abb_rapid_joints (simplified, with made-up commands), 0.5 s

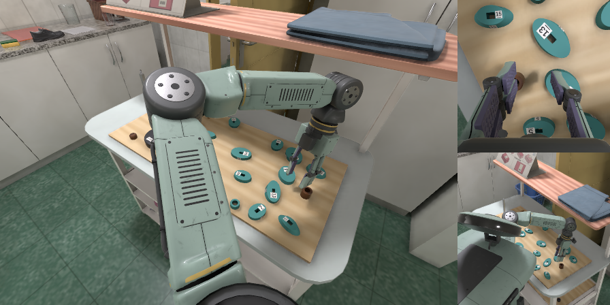R joints -37 112 94 102 61 96 -19, 655 -93 85, -22 14 -96, 68 73 -5, 47. Torso joints 584. Base. Head 13 44. Camera 236 18 538, 71 16 -69, 22 -97 0
MoveAbsJ [-37.3,112.3,93.6,101.6,61.1,95.7,-18.9], v10, fine, tool0;
g_MoveTo 46.7;
Set_torso [584.4];
Set_base [0.0,0.0,0.0];
Set_head [13.0,43.7];

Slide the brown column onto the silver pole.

MoveAbsJ [-25.2,111.9,100.4,91.6,54.8,103.7,-29.5], v100, fine, tool0;
Set_base [0.1,0.1,0.0];
